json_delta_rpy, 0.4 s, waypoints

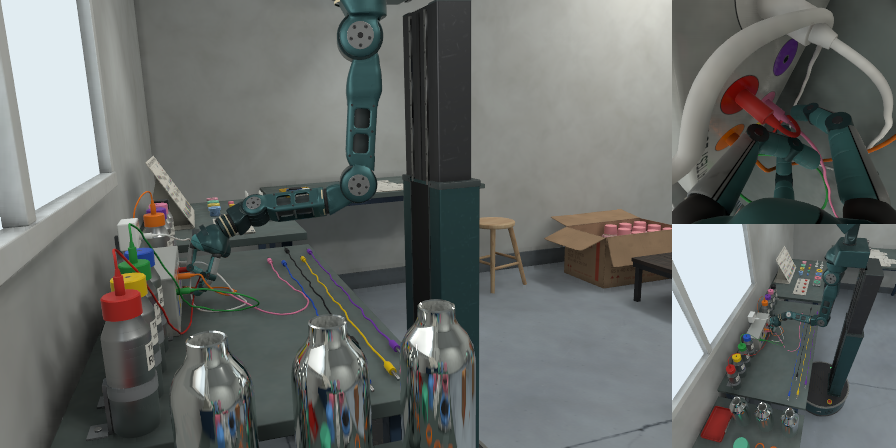R 514 -45 48, 46 15 -88, -89 9 -45, 28, tips 0 30 107, 16 9 153, -16 9 153. Base. Camera 497 1277 447, -25 -95 -20, -96 26 -5

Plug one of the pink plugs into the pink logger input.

{"arm": {"position": {"x": -6.9, "y": -2.5, "z": 15.4}, "rotation": {"roll": -2.0, "pitch": -0.1, "yaw": 1.0}, "thumb": {"thumb_x": 0.0, "thumb_y": -0.1, "thumb_z": 0.1}, "index": {"index_x": 0.1, "index_y": -0.1, "index_z": -0.1}, "middle": {"middle_x": 0.3, "middle_y": -0.2, "middle_z": 0.1}}, "base": {"forward": 0.1, "left": 0.0, "turn_left": 0.0}}
